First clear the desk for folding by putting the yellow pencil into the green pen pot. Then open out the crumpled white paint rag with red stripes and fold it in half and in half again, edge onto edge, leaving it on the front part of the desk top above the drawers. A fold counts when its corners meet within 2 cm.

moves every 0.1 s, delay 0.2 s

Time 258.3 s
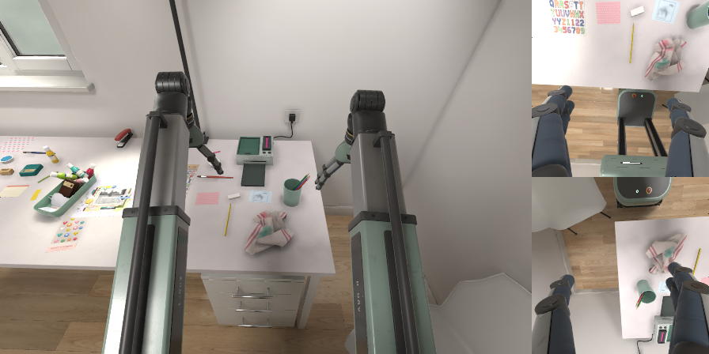C542 R556622386500600500400500502126t500425646i512574647m488574647e553570363 L447614392500600500600500498126t500575645i512426647m488426647e449563369

R500499500 L500499500
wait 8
Rt500501500i500499500m500499500 L500500500t500499500i500501500m500501500
Rt500512500i500488500m500488500 L501503502t500488500i500512500m500512500
L502509505i500512500
Rt500511499i500489499m500489499 L505518510t500489500i500511500m500511500
Rt500507499i500490499m500490499 L507528515t500492499i500511499m500511499
Rt500506500i500489500m500489500 L510537520t500494500i500511500m500511500
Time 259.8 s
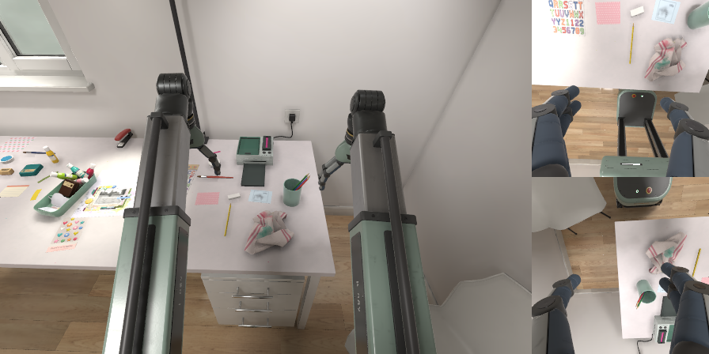C542 R556622386500600500400500502110t500436646i512563647m488563647e553570363 L447616393500600500600500498111t500564646i512437647m488437647e449564370

Rt500506500i500488500m500488500 L511544524t500494500i500511500m500511500
Rt500506500i500488500m500488500 L512548527t500494500i500512499m500512499
Rt500507500i500488500m500488500 L513551528t500493500i500512496m500512496
Rt500508500i500488500m500488500 L513552529t500492500i500512491m500512491
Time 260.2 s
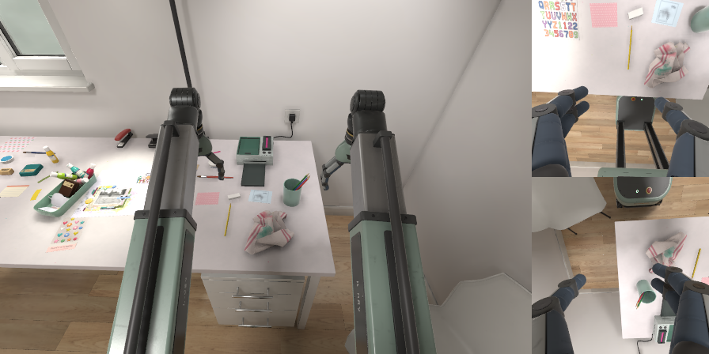C542 R556622386500600500400500502093t500442646i512552647m488552647e553570363 L450626398500600500600500498093t500558646i512448647m488447647e451573375

Rt500509500i500488500m500488500 L513553529t500492500i500514485m500514485
Rt500509500i500488500m500488500 L513552529t500491497i500511488m500511488
Rt500509500i500488500m500488500 L513551528t500491493i500510492m500510492
Rt500509500i500495500m500495500 L513551528t500491490i500510497m500510497
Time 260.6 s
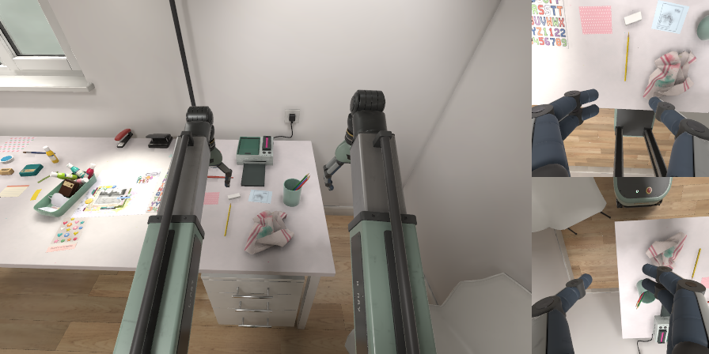C542 R556622386500600500400500502067t500452646i512536647m488536647e553570363 L454645409500600500600500498065t500548646i512466635m488466635e454586383

Rt500511500i500495500m500495500 L513551527t500488486i500512499m500512499
Rt500512500i500496500m500496500 L511549525t500489490i500505500m500505500
Rt500508500i500499500m500499500 L509546522t500491494i500505500m500505500
Rt500508498i500492498m500492498 L507542518t500494498i500503500m500503500
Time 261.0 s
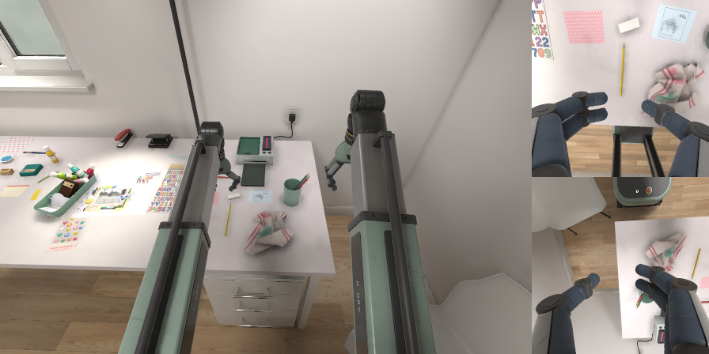C542 R556622386500600500400500502047t500464646i512528647m488528647e553570363 L458661418500600500600500498039t500534633i512478630m488478630e458600392

Rt500505500i500499500m500499500 L505538514t500494499
Rt500510497i500492498m500492498 L503535511t500493500m500502500
Rt500501501i500502501m500502501 L501531508t500495499i500501499m500501499
L500528507t500491496i500506497m500506497
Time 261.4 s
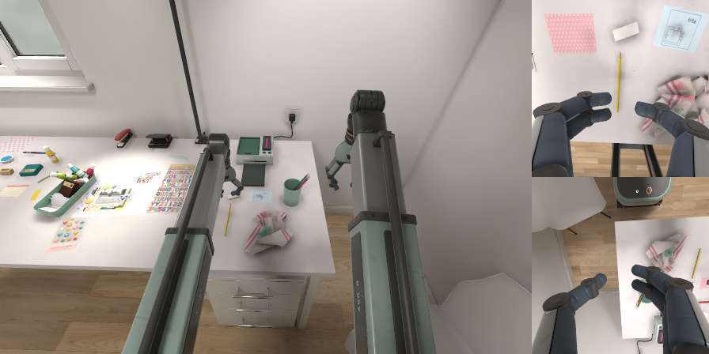C542 R556622386500600500400500502034t500473645i512524646m488524646e553570363 L460675424500600500600500498027t500526629i512482630m488482630e460612398

L500523505t500499500i500501500m500501500
L500517504t500494498i500506498m500506498
L500511502t500500502i500498502m500498502
L500506501
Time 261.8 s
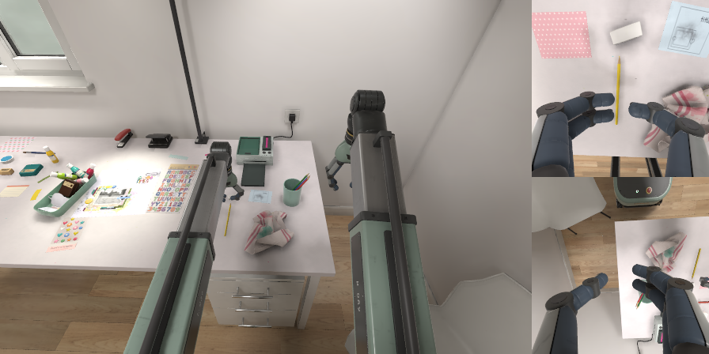C542 R556622386500600500400500502034t500474646i512525647m488525647e553570363 L460684426500600500600500498018t500519628i512485629m488485629e460621401

Lt500501502
hold
Li500499500m500499500
hold
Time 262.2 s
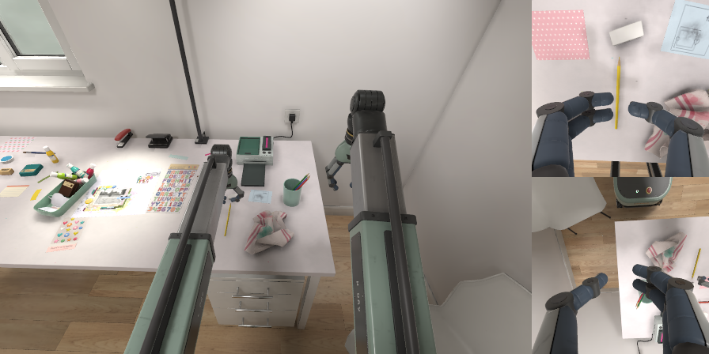C542 R556622386500600500400500502034t500474646i512525647m488525647e553570363 L460686426500600500600500498019t500519630i512483631m488483631e460623401

hold
hold
hold
R500499499
R500498499 L500498500
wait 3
L500505500
L499513500
L499523501
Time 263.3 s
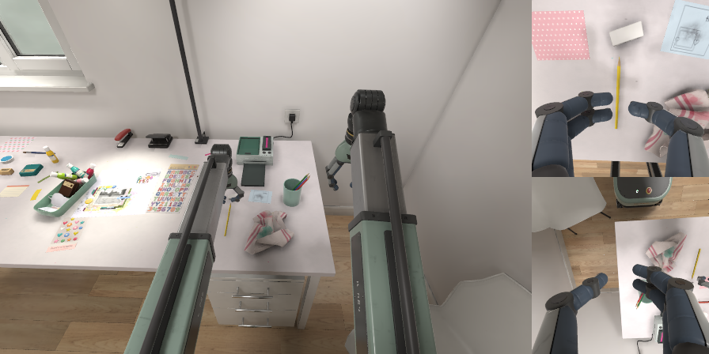C542 R556621386500600500400500502034t500474646i512525647m488525647e553570363 L460686426500600500600500498019t500519630i512483631m488483631e460623401

L498530502
L498533502500501500500
L498532502
L499526501
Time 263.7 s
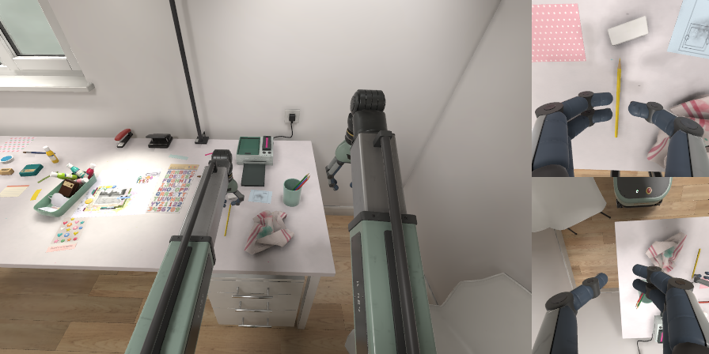C542 R556621386500600500400500502034t500474646i512525647m488525647e553570363 L460692427500600500600500498019t500519630i512483631m488483631e460628402

L499520500
L500514500
L500510500
L500506500
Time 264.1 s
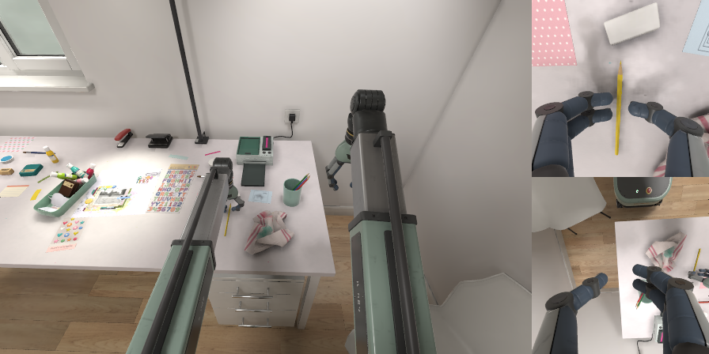C542 R556621386500600500400500502034t500474646i512525647m488525647e553570363 L460701427500600500600500497019t500519630i512483631m488483631e460636403

hold
hold
hold
L500501499
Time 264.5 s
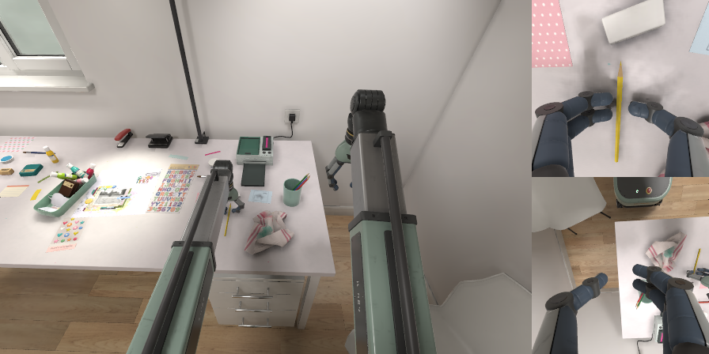C542 R556621386500600500400500502034t500474646i512525647m488525647e553570363 L460704427500600500600500497019t500519630i512483631m488483631e460639403

L500503499
hold
hold
L500500500
hold
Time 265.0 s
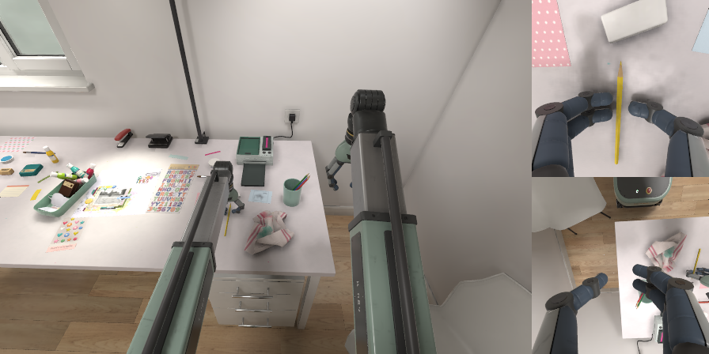C542 R556621386500600500400500502034t500474646i512525647m488525647e553570363 L460705427500600500600500497019t500519630i512483631m488483631e460639403

hold
L500501500
L500503500
L500503500
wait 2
L500501500t500495500i500505500m500505500
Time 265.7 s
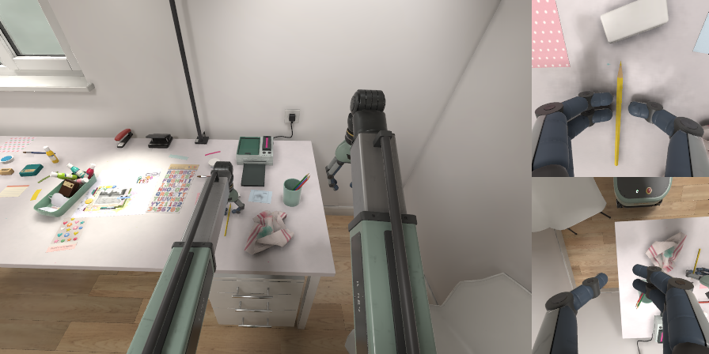C542 R556621386500600500400500502034t500474646i512525647m488525647e553570363 L460706427500600500600500497019t500518629i512483630m488483630e460640403

L500499500
hold
Lt500497500i500505500m500504500
Lt500497500i500504500m500504500
Li500505500m500504500
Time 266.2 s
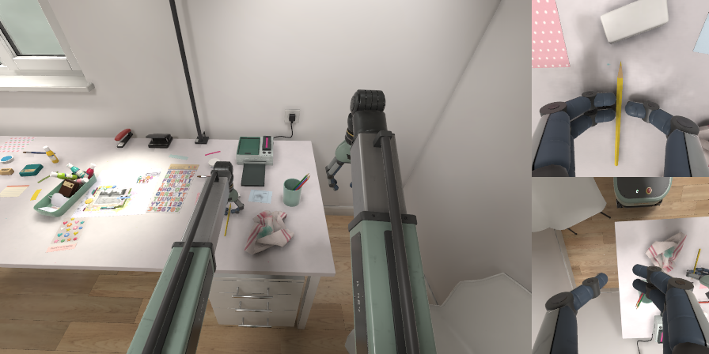C542 R556621386500600500400500502034t500474646i512525647m488525647e553570363 L460706427500600500600500497010t500514629i512487630m488487630e460640403

Lt500497500i500505500m500504500
Lt500496500i500505500m500505500
Lt500501500i500499500
Lt500500499i500501499m500500499
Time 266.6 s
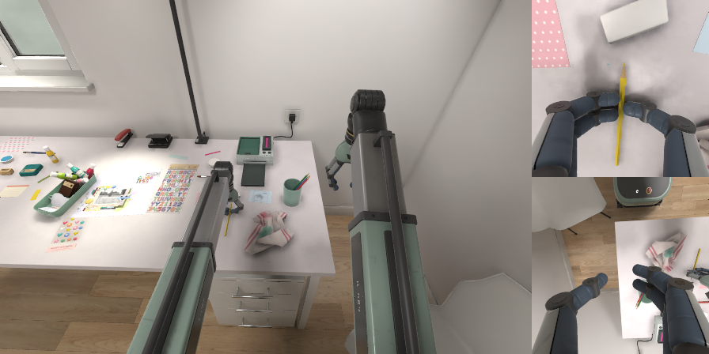C542 R556621386500600500400500502034t500474646i512525647m488525647e553570363 L460705427500600500600500497004t500512629i512491630m488491630e460640403

Lt500498498i500502498m500501498
hold
L500498500
L500495499m500501500
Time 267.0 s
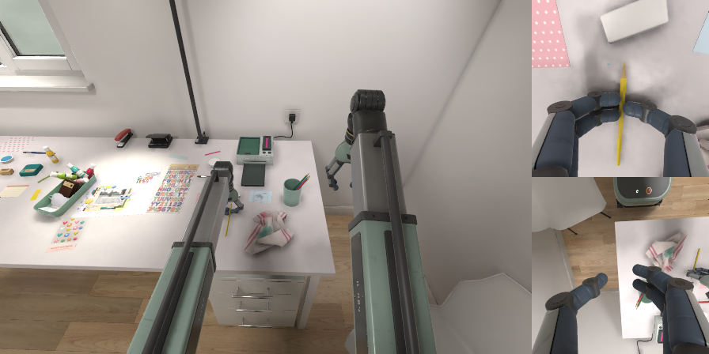C542 R556621386500600500400500502034t500474646i512525647m488525647e553570363 L460705427500600500600500497002t500511629i512493630m488493630e460640403

L500491499
L500486500
L501477500t500498499
L503467500
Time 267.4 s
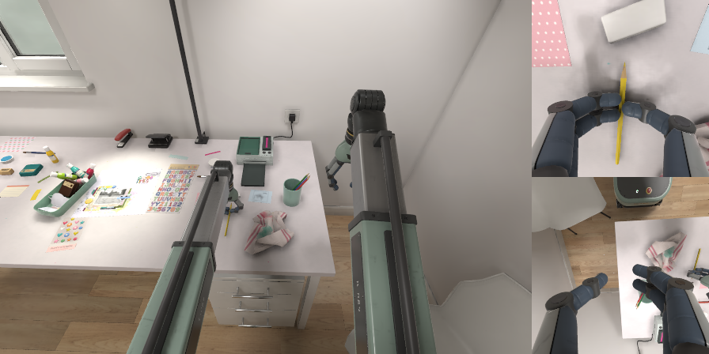C542 R556621386500600500400500502034t500474646i512525647m488525647e553570363 L460704427500600500600500497001t500511629i512493630m488492630e460639403

L507457500501501499500
L513449501503502498500
L522447503509505495500
L532449506516509493500
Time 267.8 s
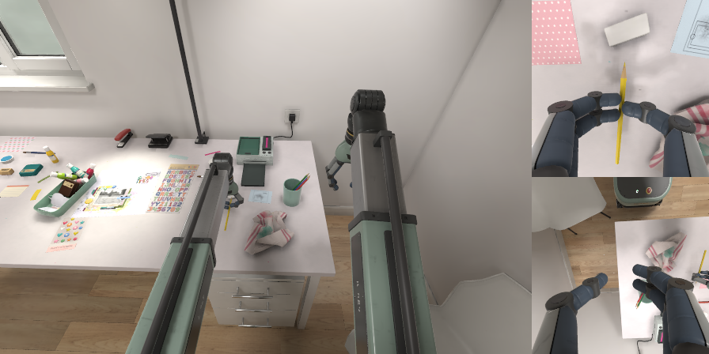C542 R556621386500600500400500502034t500474646i512525647m488525647e553570363 L461694427500600501600500496001t500511629i512493630m488492630e460631402

L542453509522513490500
L549457512527516488500
L553459513530518486500
L555460514531518486500
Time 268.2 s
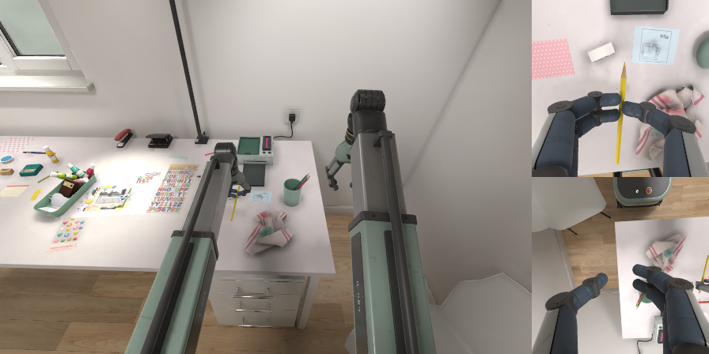C542 R556621386500600500400500502034t500474646i512525647m488525647e553570363 L469680429507599514599495488001t500511629i512493630m488492630e464618396

L554460514532518485500
L555460515532518485500
L554461515532519485500
L554461515532519485500
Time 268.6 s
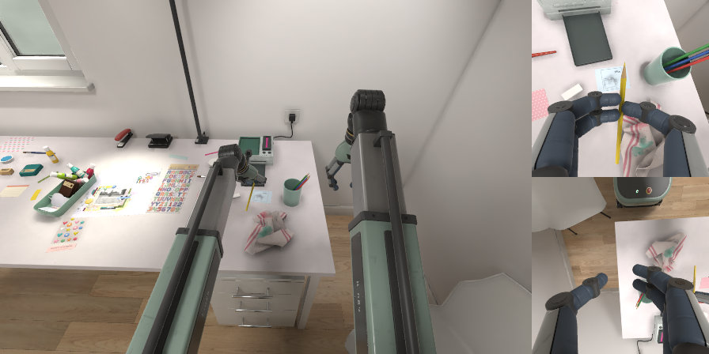C542 R556621386500600500400500502034t500474646i512525647m488525647e553570363 L490665435529585545592488463001t500511629i512493630m488492630e469614384

L554462516532518485500
L554463516531518486500
L552468517528516487500
L550476517524513489500
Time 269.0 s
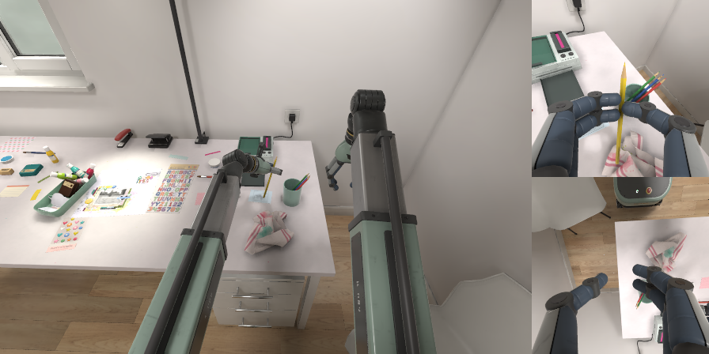C542 R556621386500600500400500502034t500474646i512525647m488525647e553570363 L508653441552559561580491441001t500511629i512493630m488492630e472615379

L546490517517509492500
L541500517510506495500
L532506514
L523507510502501499500
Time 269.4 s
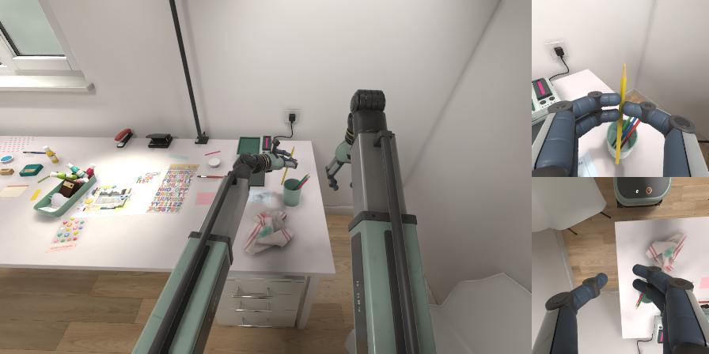C542 R556621386500600500400500502034t500474646i512525647m488525647e553570363 L524645447566537565570499429001t500511629i512493630m488492630e478620382

L513505505
hold
hold
hold
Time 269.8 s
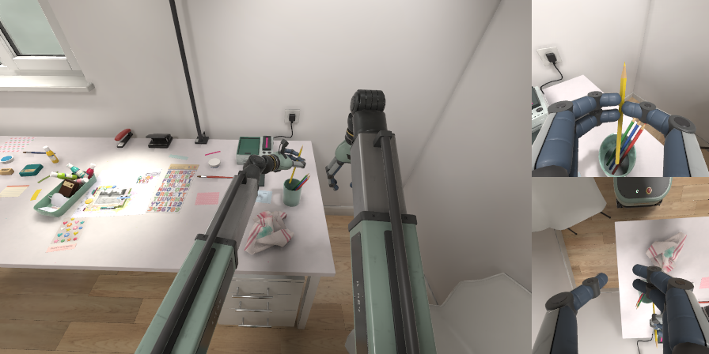C542 R556621386500600500400500502034t500474646i512525647m488525647e553570363 L531647450568534565569500428001t500511629i512493630m488492630e484624386

hold
L500507500
L500516500
L500529500
L500539500
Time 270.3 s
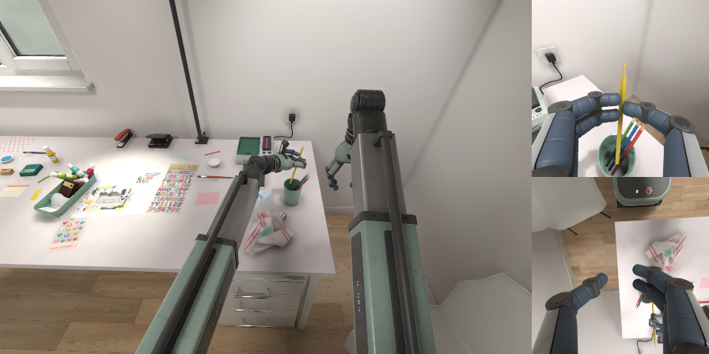C542 R556621386500600500400500502034t500474646i512525647m488525647e553570363 L532648450568534565569500428001t500511629i512493630m488492630e485625386

L500543500
L500543500
L500537499
L499531499
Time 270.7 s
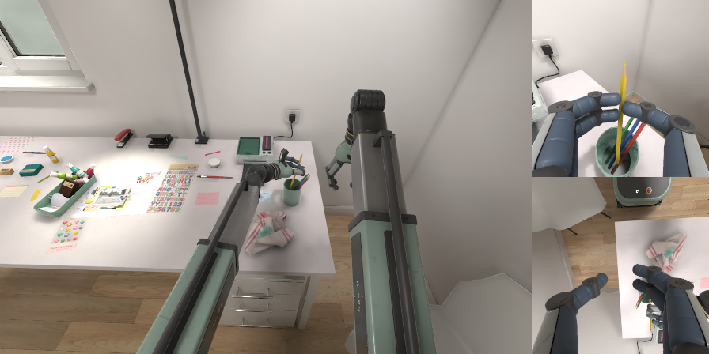C542 R556621386500600500400500502034t500474646i512525647m488525647e553570363 L532657450568534565569500428001t500511629i512493630m488492630e485634386

L499524499
L499517500
L500510500
hold
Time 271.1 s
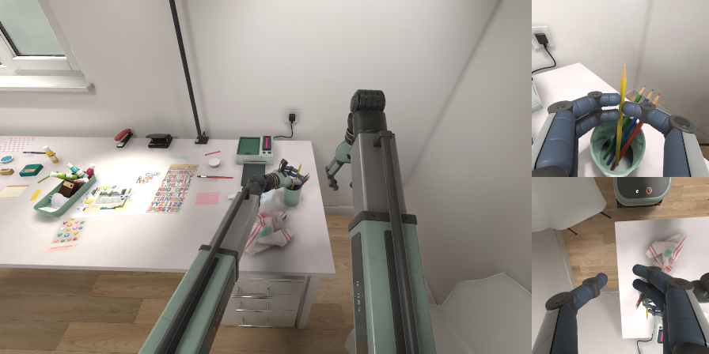C542 R556621386500600500400500502034t500474646i512525647m488525647e553570363 L532670450568534565569500428001t500511629i512493630m488493630e485643386

hold
hold
hold
Lt500499500i500501500
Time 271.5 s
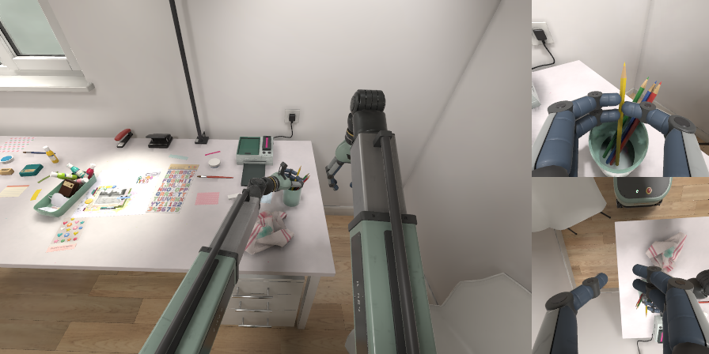C542 R556621386500600500400500502034t500474646i512525647m488525647e553570363 L532673450568534565569500428001t500511629i512493630m488493630e485646387

Lt500501500i500499500m500499500
Lt500504500i500496500m500496500
Lt500506500i500494500m500494500
Lt500512500i500486500m500486500
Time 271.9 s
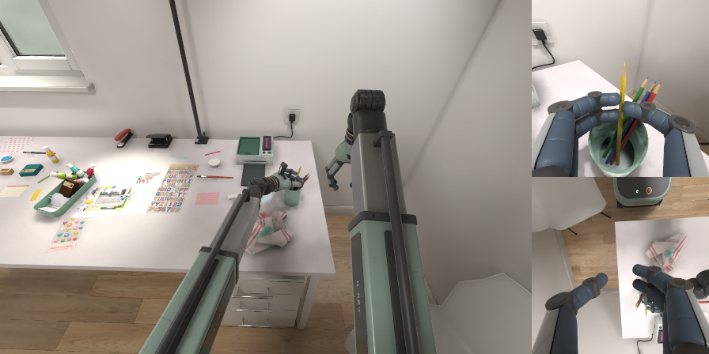C542 R556621386500600500400500502034t500474646i512525647m488525647e553570363 L532673450568534565569500428001t500511629i512493630m488492630e485646387

hold
Lm500490501
Lt500503501i500495501
hold
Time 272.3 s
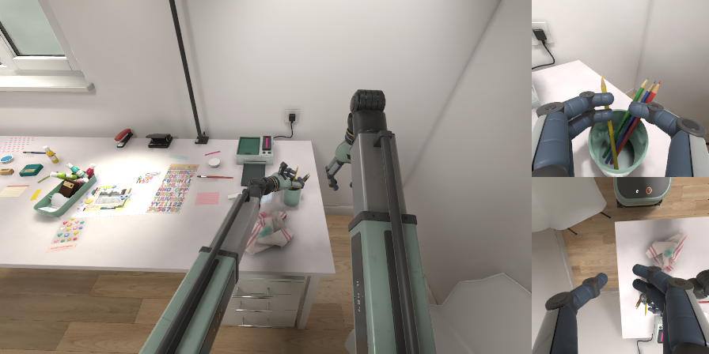C542 R556621386500600500400500502034t500474646i512525647m488525647e553570363 L532673450568534565569500428022t500521629i512482630m488482630e485646387

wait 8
L499498499
L494494495
L488489489
L479480480
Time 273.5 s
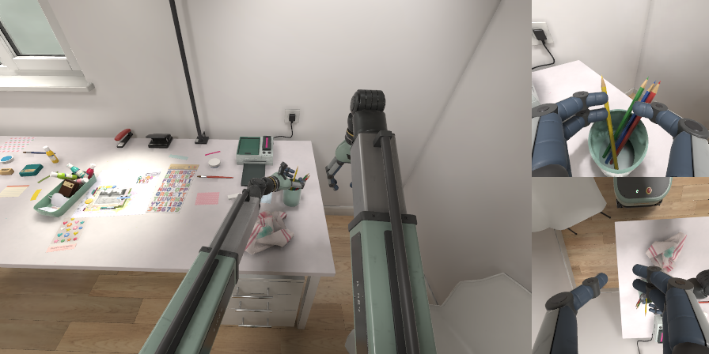C542 R556621386500600500400500502034t500474646i512525647m488525647e553570363 L532673450568534565569500428030t500524630i512477631m488477631e485645387

L471473472
L466469468
L465469467
L470473471
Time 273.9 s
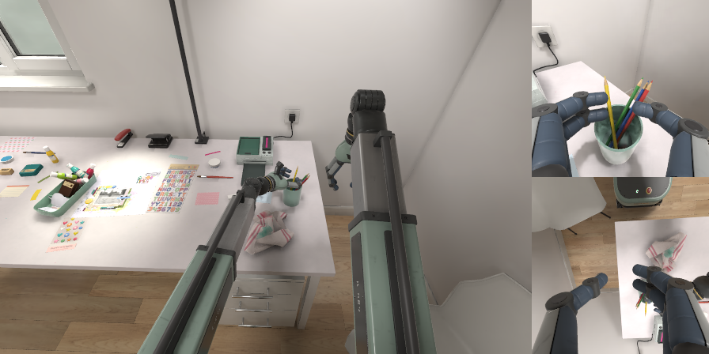C542 R556621386500600500400500502034t500474646i512525647m488525647e553570363 L526668445568534565569500428030t500524630i512477631m488477631e480641381

L476478477
L485486486
hold
L497497498
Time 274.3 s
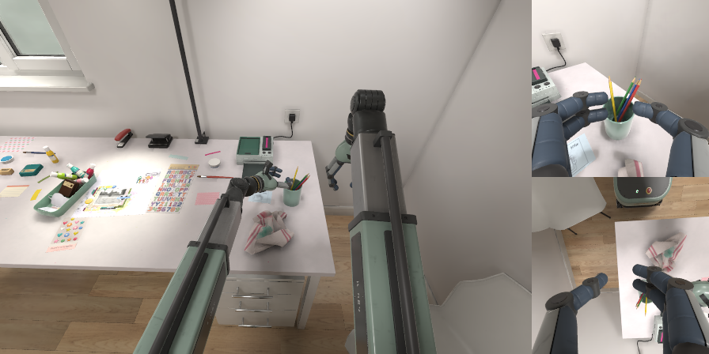C542 R556621386500600500400500502034t500474646i512525647m488525647e553570363 L516659435568534565569500428030t500524630i512477631m488477631e472634371

hold
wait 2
Lt500506506i500494506m500494506
Lt500520514i500478515m500479515
Lt500539516i500461516m500461516
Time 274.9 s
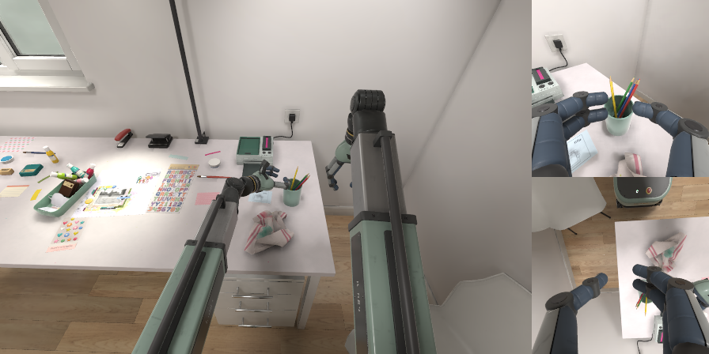C542 R556621386500600500400500502034t500474646i512525647m488525647e553570363 L514657434568534565569500428030t500524630i512477631m488477631e470632370

Lt500540510i500457509m500457509
Lt500528503
Lt500517499i500484499m500484499
Li500494499m500494499
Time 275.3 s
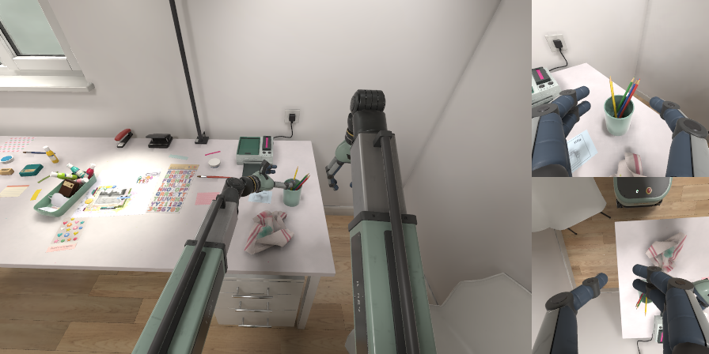C542 R556621386500600500400500502034t500474646i512525647m488525647e553570363 L514657434568534565569500428084t500551646i512449647m488449647e470632370

Lt500505499
R500500500 Lt500496500i500506500m500506500
R499501500500503500500 L499500498500501501500t500488500i500512500m500512500
R497504501500508500500 L497500496500501503500i500512500m500512500
R493508502500517500500 L493502492499502506500t500490499i500511499m500511499
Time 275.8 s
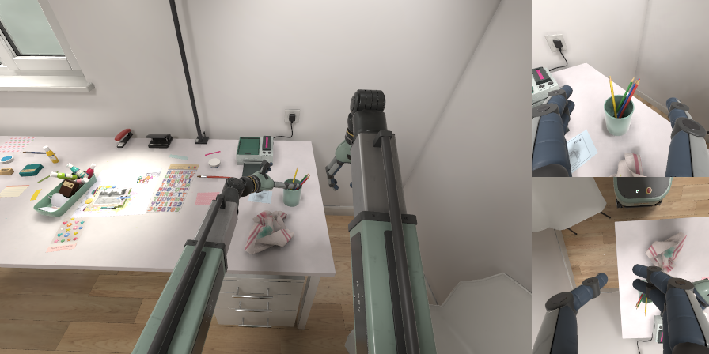C542 R556621386500600500400500502034t500474646i512525647m488525647e553570363 L514657434568534565569500428126t500575646i512426647m488426647e470632370

R490513503500525500500 L490503489498503509500t500493499i500511499m500511499
R487517504500533500500 L487505485498505513500t500494500i500511500m500512500
R486520505500539500500 L485506483498506515500t500495500i500512500m500513500
R485522505500543500500 L483507481497506517500t500494500i500513501m500513501
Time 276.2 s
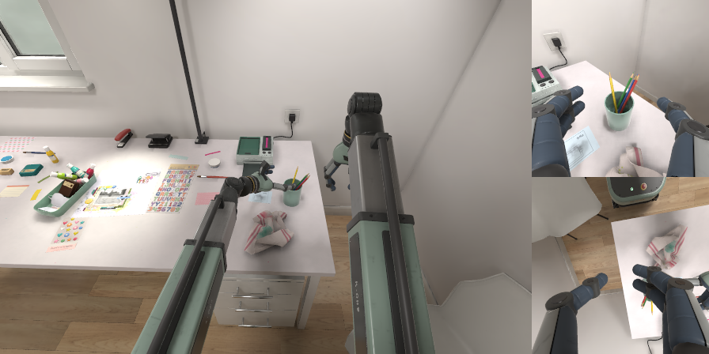C542 R554623386500600500401500513034t500474646i512525647m488525647e552572363 L513658432567537564568502427103t500561646i512441647m488441647e469631368

R484523506500544500500 L483507480497506517500t500492500i500512500m500512500
R483523505500544500500 L483507480497506517500t500491500i500512500m500512500
R483523506500545500500 L483507480497506517500t500491500i500512500m500512500
R483523506500546500500 L483506480497506518500t500491500i500512500m500512500
